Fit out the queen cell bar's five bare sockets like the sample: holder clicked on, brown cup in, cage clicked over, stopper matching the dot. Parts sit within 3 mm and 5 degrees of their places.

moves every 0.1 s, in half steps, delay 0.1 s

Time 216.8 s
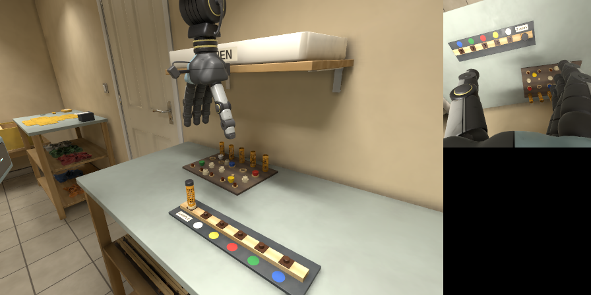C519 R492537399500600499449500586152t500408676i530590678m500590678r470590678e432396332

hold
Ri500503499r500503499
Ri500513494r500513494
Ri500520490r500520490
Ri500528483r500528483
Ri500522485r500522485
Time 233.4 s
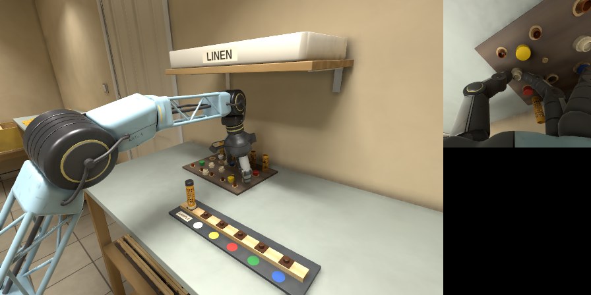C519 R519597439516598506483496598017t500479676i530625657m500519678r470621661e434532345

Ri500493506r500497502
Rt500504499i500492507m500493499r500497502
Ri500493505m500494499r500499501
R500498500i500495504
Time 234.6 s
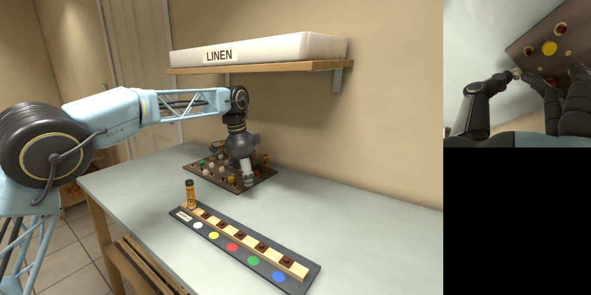C519 R520593416518598503504496600015t500479676i530608670m500518678r470606670e425525336

R480492393500532500500
R465488399498532501500
R446484411498532501500
R429484424498530501500
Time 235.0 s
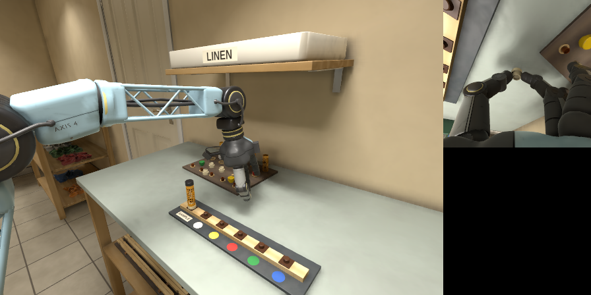C519 R513591399518598500524496597015t500479676i530605671m500518678r470605671e410518328

R413484437500522500500
R407484449498512501500
R409484464
R420486473
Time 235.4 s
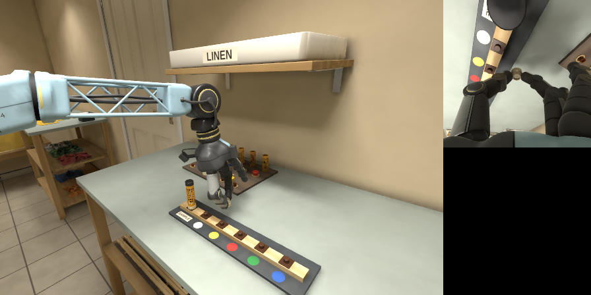C519 R496588388518598498534496594015t500479676i530605671m500517678r470605671e389514323

R437490481499500503500
R454494487
R474498493
R486500497
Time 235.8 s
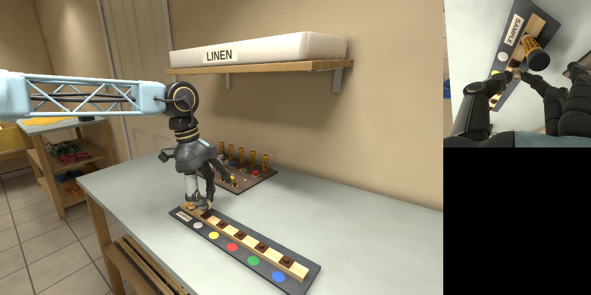C519 R485586385518598498534496594015t500479676i530605671m500517678r470605671e378513321

R496500501
R498500501
hold
hold
R502504499t500505498i500501500m500492497r500501500
